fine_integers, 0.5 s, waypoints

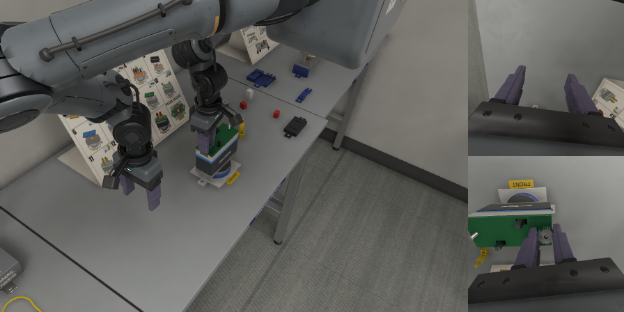R 243 57 145, 0 0 -100, -14 99 0, 24. L 243 312 173, 0 0 -100, 100 0 0, 65. Base. Camera -190 706 858, 34 -64 -69, -84 -54 8
24345,5682,14507,2255,-31326,55,2439,24300,31202,17291,-22186,-22240,-11,6473,0,0,0

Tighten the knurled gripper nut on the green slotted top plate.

24274,5680,14402,11277,-29327,62,3939,24288,31202,17291,-22182,-22247,5,6473,9,1,0
